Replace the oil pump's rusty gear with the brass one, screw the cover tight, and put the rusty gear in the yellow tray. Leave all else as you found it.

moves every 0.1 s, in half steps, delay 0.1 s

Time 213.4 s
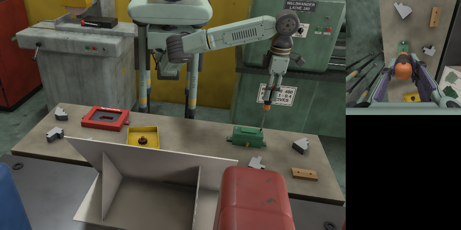C532 R590614472500600500485500401031e510586498

R499508502499624502500e496500499
R500508500500624500500e499502498
R500508500502620501500e499504498
R502508501502622501500e501502498
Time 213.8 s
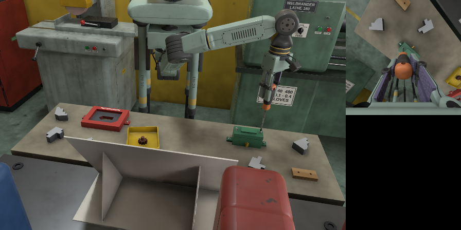C532 R590614473501600500415500448031e509586498

R502508501501620502500e500502500
R502508501501622502500e501504498
R502508501502616501500e501504498
R502508501502574501500e501504498
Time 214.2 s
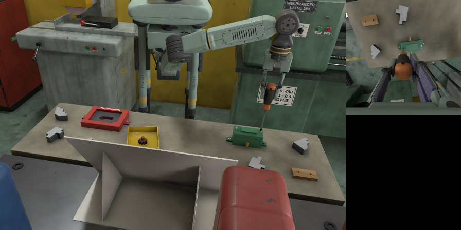C532 R590614473500600500409500541031e510586498

R500508500502530501500e501504498
hold
R500508500
R500506500
R500500500
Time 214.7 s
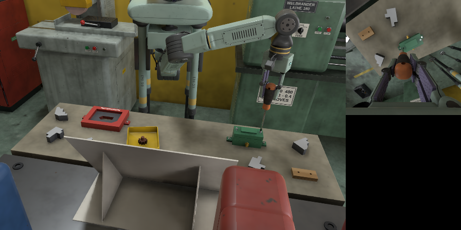C532 R590614473501600500420501561031e510586499

R500492500502494501500
R500492500500452500500
R498496499500408500500
R499502498500384500500
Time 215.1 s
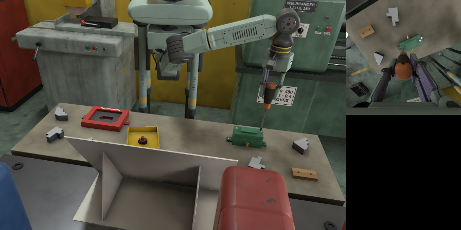C532 R590613473501600500413500549031e510587498

R499502498500380500500e509530482
R499500498500380500500
R499500498500378500500
R501500498500378500500e505508495
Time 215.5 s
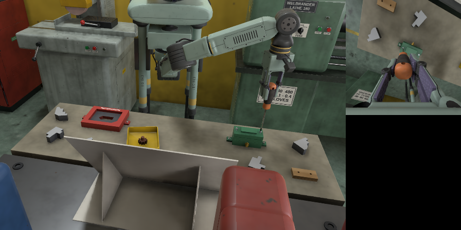C532 R590613472500600500405500467031e512592495

R501500498500380500500e502500501
R501500498500380500500e501498502
R501500498498382499500e502500501
R502500499498380499500e502498501
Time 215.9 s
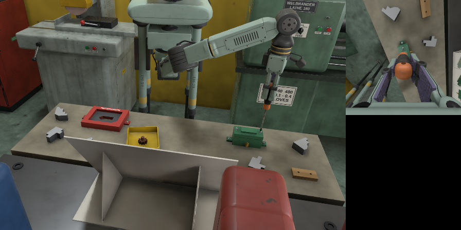C532 R590613472500600501465501406031e513593494

R502500499500378500500e502498501
R504500499500380500500e502498501
R504500499500378500500e502500501
R502500501500378500500e502502501
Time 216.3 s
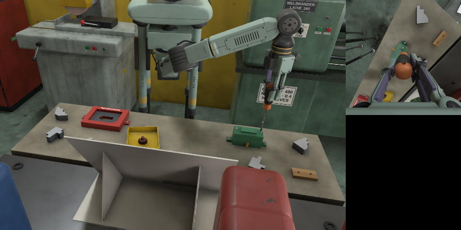C532 R590613471500600500549500413031e513593495

R502500501500378500500e502502501
R502500501500378500500e500500500
R502498501500378500500e500500500
R501500502500380500500e500500500
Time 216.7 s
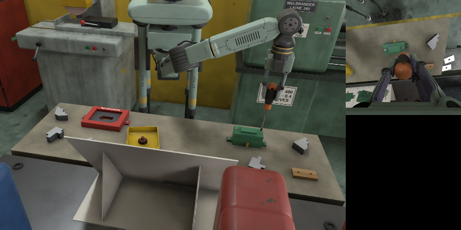C532 R591614472500600500596500471031e514593495

R501500502500380500500e500500500
R499500502500382500500e500500500
R499500504500388500500e498502499
R499506502500428500500
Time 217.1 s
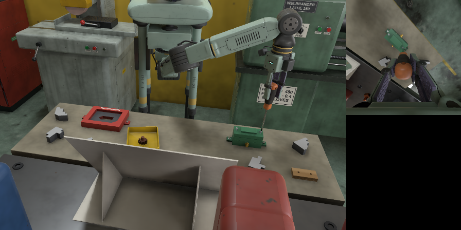C532 R591613472500600500577500564031e513593494

R500510500500480500500
R502510499500544500500
R501508498500592500500
R501508496500616500500
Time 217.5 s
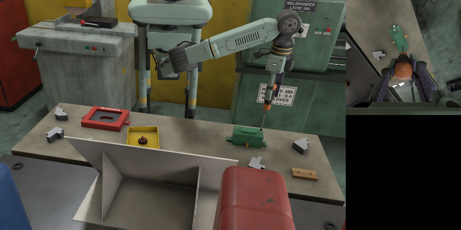C532 R591614472500600499564501577031e513593494

R501508496500620500500
R499508496500622500500e491478512
R499508496500622500500
R499508496500624500500e493496502
